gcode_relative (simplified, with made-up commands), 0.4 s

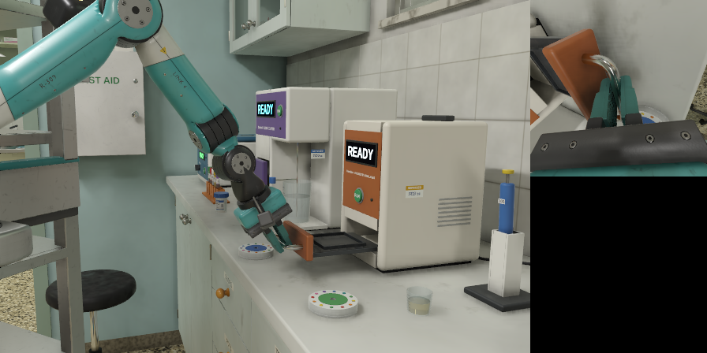R 555 341 59, 36 36 -86, -60 -62 -51, 9. Camera 936 -474 318, -45 88 -14, 89 46 0

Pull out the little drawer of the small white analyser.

G91 G1 X-3.1 Y-2.6 Z0.0 A0.3 B0.1 C0.0 S24.4
